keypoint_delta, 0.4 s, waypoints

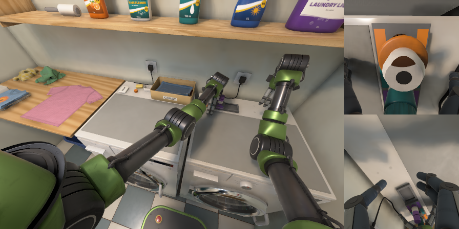R 507 444 528, 0 100 0, -62 0 -79, 64, tips 0 -41 145, 12 40 146, -12 39 146. L 268 579 637, 0 100 0, 35 0 94, 126, tips 0 102 128, 12 -102 129, -12 -102 129. Base. Camera 583, 0 73 69, 100 0 0

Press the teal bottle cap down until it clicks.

R500500500502500503497501496t500500500i500500500m500500500 L500495499499499501499501501t500501499i500499500m500500500 B500500500
